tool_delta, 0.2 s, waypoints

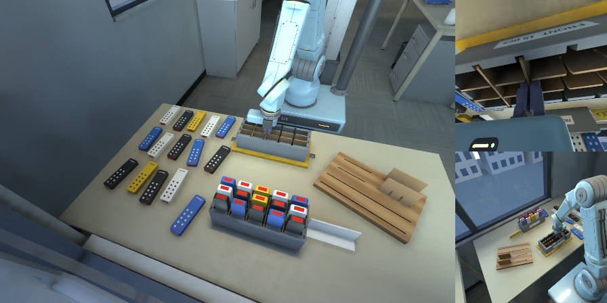R 123 549 566, 0 100 0, 94 0 -33, 2. Base. Camera 624, -4 75 66, 100 5 0

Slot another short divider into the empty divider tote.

R500500502500500500498
